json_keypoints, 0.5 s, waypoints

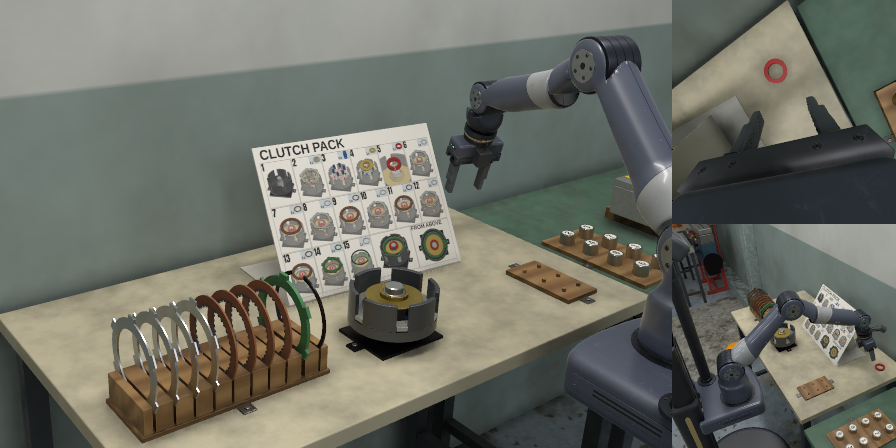R 708 -98 118, 28 -6 -96, -19 -98 0, 64. Base. Camera -614 1181 749, 76 -53 -38, -56 -83 5
{"arm": {"points": [673.8, -91.4, 232.7, 716.1, -57.3, 117.8, 699.8, -139.7, 118.0]}, "base": [0.0, 0.0, 0.000]}

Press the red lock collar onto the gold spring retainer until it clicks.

{"arm": {"points": [752.8, -103.5, 170.8, 795.8, -69.6, 56.1, 779.6, -151.9, 56.3]}, "base": [0.0, -0.2, 0.000]}
